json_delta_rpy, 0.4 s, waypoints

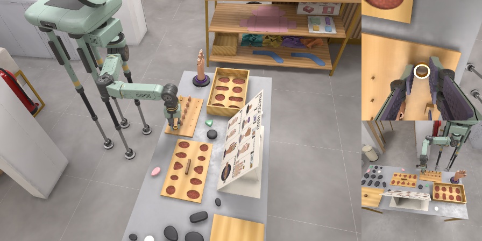R 750 -275 37, 0 0 -100, -93 -38 0, 22. Base. Camera 1274 -1027 1125, -36 55 -75, 89 44 -10

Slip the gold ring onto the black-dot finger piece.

{"arm": {"position": {"x": -2.5, "y": 24.9, "z": 60.3}, "rotation": {"roll": 0.0, "pitch": -0.2, "yaw": -0.5}, "grip": 0.14}, "base": {"forward": 0.1, "left": -0.2, "turn_left": 0.0}}
